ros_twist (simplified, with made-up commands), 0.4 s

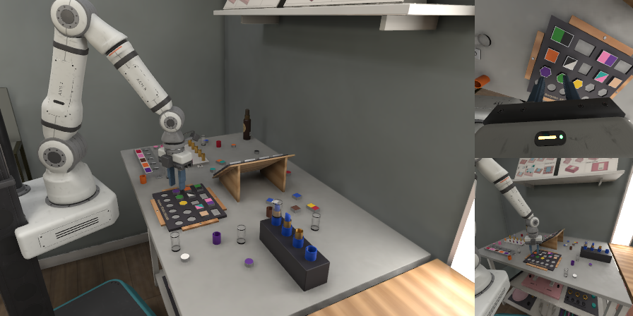R 320 -231 54, -1 0 -100, 17 -99 0, 36. Base. Camera -196 -1058 567, 63 66 -40, 72 -69 1

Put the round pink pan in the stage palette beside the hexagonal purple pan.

twist: {linear: {x: 0.083, y: 0.208, z: 0.065}, angular: {x: -0.01, y: 0.06, z: -0.36}}
gripper: {position: 0.036}
cmd_vel: {linear: {x: 0.000, y: 0.000}, angular: {z: 0.000}}
